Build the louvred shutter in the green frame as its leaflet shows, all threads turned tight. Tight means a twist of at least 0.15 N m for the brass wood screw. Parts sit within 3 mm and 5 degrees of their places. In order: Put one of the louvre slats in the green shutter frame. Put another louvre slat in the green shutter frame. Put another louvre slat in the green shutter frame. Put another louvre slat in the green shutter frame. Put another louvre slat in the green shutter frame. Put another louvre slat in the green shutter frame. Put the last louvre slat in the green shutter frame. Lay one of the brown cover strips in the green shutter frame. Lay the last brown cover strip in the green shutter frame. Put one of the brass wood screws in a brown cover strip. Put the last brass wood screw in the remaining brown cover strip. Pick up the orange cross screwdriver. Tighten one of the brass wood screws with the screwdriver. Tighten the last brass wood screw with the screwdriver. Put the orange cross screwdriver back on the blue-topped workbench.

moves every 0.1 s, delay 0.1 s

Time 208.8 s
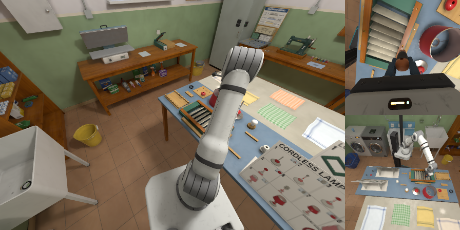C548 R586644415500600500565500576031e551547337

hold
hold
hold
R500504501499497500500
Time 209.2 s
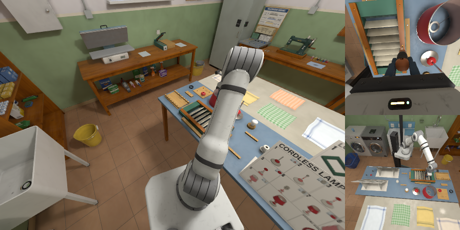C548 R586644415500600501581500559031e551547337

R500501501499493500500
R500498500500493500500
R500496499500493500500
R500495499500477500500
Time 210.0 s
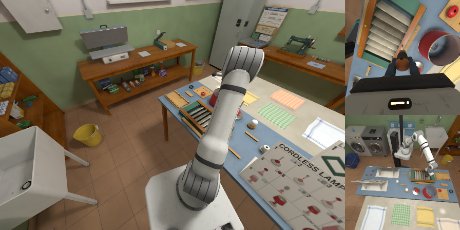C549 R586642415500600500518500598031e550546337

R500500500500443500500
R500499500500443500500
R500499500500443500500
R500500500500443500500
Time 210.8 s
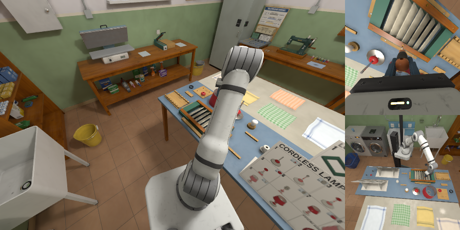C549 R586642415500600500401500514031e550547337

R500500500500443500500
R500500501500442500500
R500499501500442500500
R500499500500443500500
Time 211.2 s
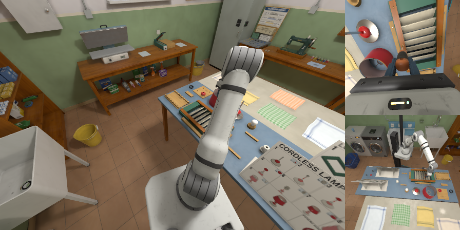C549 R586642415500600500421500439031e551547337

R499499499500443500500
R499500499500443500500
R500500500500443499500
R500500500500443499500
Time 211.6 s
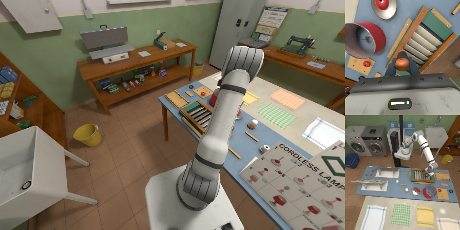C549 R586643415500600500489500401031e550547337

R499499500500442500500
R500499499500442500500
R500500499500447500500
R500503499500467500500
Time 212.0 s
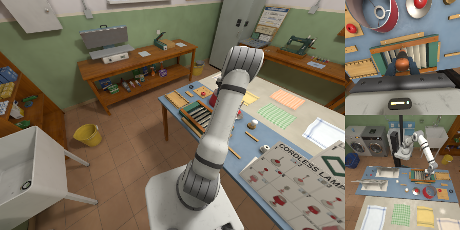C549 R586642415500600500563500422031e550546336

R500505500500490500500
R500506500500510500500
R500506501500524500500
R500506501500540500500
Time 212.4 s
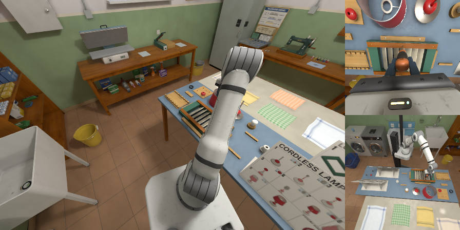C549 R586644415500600500559500419031e551547337

R501506501500553500500
R501507501500561500500
R501507500500563500500
R501507500500563500500
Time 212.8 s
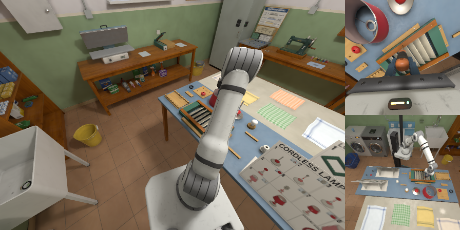C548 R586644415500600500487500401031e551547338

R501507500500563500500
R501507500500563500500
R501507500500563500500
R501507500500563500500
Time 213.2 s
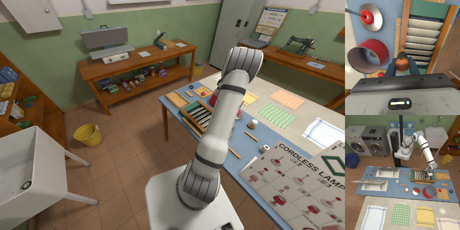C548 R586644415500600500417500444031e551547338

R501507500500563500500
R501507500500564500500
R501507500500564499500
R501507500500563499500
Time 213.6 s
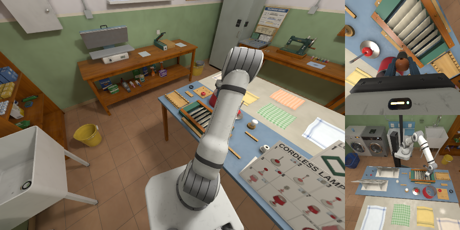C548 R586644415499600500403499526031e551547338

R501507500500563500500
R501507500500563500500
R501507500500563500500
R500507500500563499500
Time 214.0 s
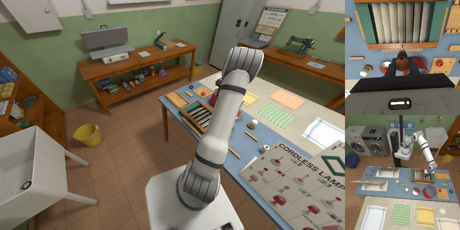C548 R586644415499600500456499590031e551547338

R500507500500564499500
R500507500500564500500
R501507500500563500500
R500507500500563500500
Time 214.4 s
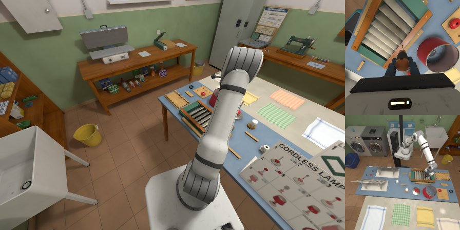C548 R586644415500600500539500592031e551547337

R500507500500559500500
R500507500500540500500
R500506500500518500500
hold
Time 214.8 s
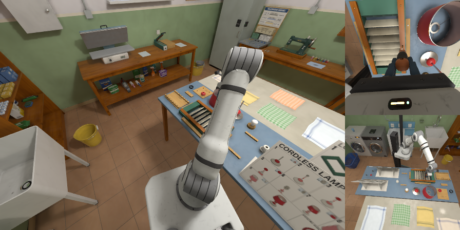C549 R586644415500600501581500558031e551547337

hold
R500504500500497500500
R500501500500493500500
R500498500500494500500
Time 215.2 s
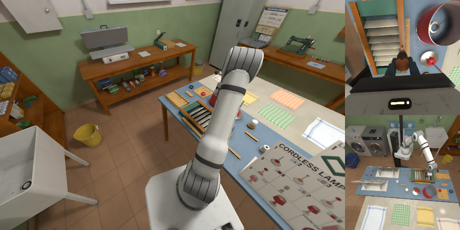C549 R586644415500600501579500562031e550547337

R500496500500494500500
R500495500500477500500
R501497500500457500500
R501499500499445500500
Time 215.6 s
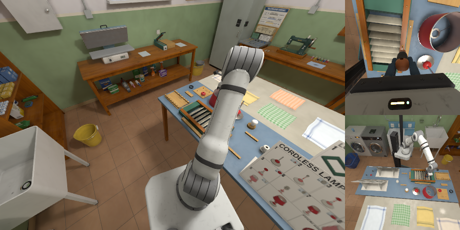C549 R586643415500600501555500583031e550546336

R500500500499443500500
R500500500500443500500
R500500500500443500500
R501500499500443500500
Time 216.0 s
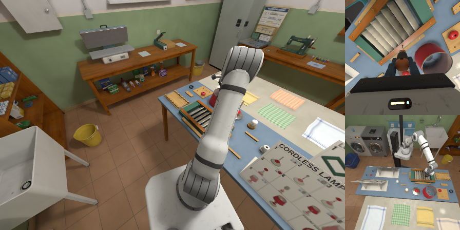C549 R586643415500600500479500598031e550547337

R500500500500442500500
R500499500500442500500
R500499500500443500500
R501499500500443500500
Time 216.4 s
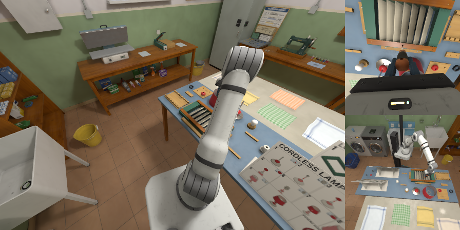C549 R586643415500600500415500553031e550547337

R501500500500443500500
R500500500500442499500
R500500500500442499500
R500499500500442500500
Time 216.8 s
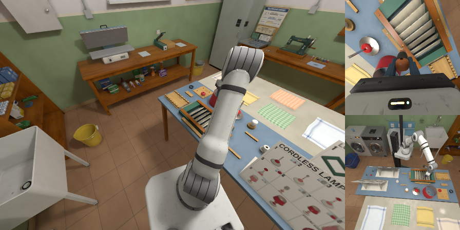C549 R586643415500600500403500475031e550547337

R500499500499443500500
R500500500500443500500
R499500500500443500500
R500500500500442500500
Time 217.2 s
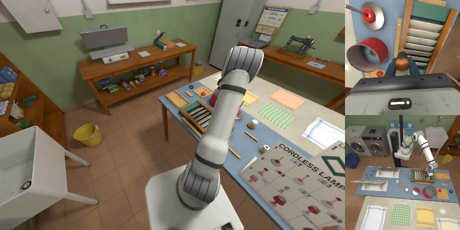C549 R586643415500600500451500413031e551547337

R500499500500442500500
R500500500500442500500
R499499500500443500500
R499500500500443500500
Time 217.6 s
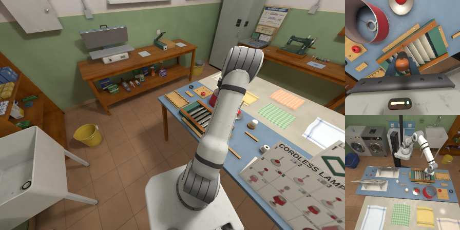C549 R586643415500600500529500404031e551547337

R500500500500447500500
R500503500500466500500
R500505500500490500500
R500506500500510500500
